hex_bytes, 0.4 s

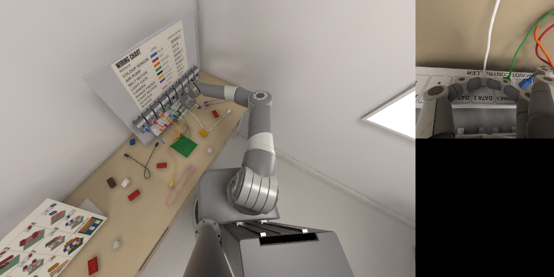R -189 842 722, -44 88 21, -49 -4 -87, 9, tips 0 -19 158, 30 113 166, 0 13 161, -30 126 155. Base. Head -4 62. Camera 922, 0 88 47, 100 0 0

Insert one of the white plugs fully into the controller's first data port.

80880C801800800800FFF8007968428008717A480086C83B800800800800800800800800
